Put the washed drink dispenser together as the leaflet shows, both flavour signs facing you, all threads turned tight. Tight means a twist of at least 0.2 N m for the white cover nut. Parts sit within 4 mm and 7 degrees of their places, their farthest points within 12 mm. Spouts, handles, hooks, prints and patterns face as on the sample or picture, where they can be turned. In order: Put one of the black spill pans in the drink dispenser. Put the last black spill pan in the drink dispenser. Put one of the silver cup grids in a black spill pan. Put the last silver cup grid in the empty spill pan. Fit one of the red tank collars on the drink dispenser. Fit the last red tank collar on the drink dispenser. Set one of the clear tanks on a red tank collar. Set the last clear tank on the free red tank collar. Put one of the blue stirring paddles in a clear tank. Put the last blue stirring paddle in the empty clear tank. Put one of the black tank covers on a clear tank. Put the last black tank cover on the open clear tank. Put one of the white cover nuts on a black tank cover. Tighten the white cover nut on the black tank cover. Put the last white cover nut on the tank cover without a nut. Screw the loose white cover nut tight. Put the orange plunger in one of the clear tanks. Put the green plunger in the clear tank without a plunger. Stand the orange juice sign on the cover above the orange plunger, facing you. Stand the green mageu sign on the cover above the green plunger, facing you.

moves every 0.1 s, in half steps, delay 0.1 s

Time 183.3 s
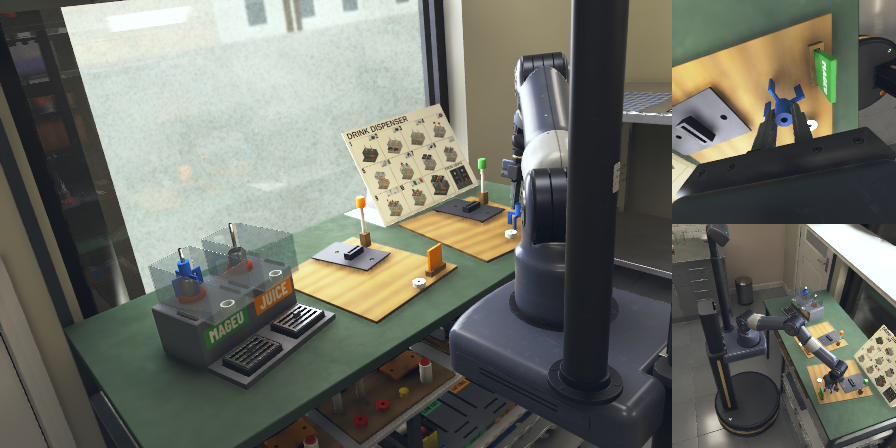C522 R604641596485598490554500416022e594547528

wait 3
R497480498
R491460496503502499500
R469444486503508499500
R444436476500514500500
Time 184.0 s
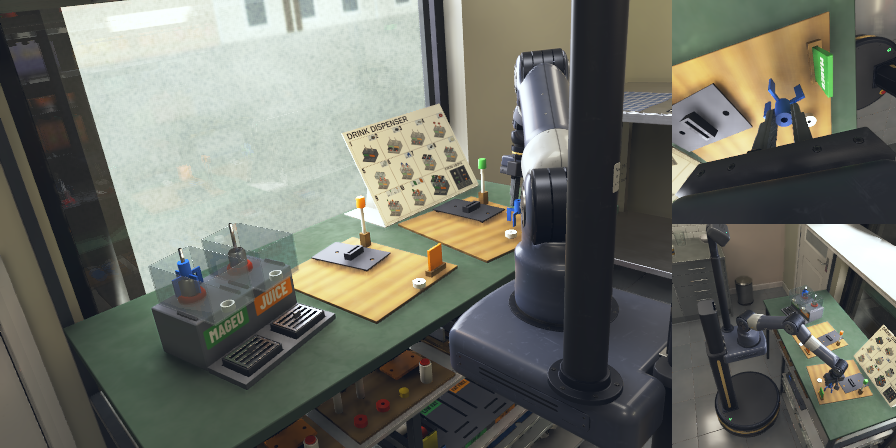C522 R602636595485599491553500415022e593540526

R421440467497518501500
R410450462499522502500
R405460459500524500500
R402464459500524500500
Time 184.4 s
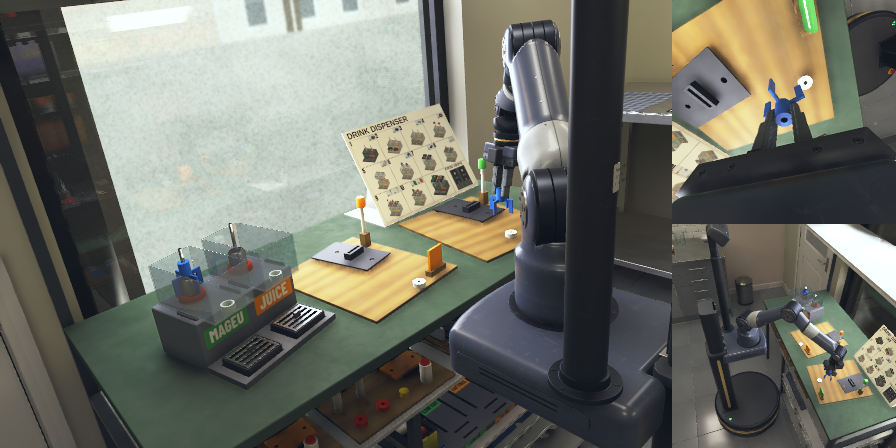C522 R585625588484598493540500408022e583526518

R400468458500524500500
R400470458499524502500
R403470460499522502500
R402470459500522500500
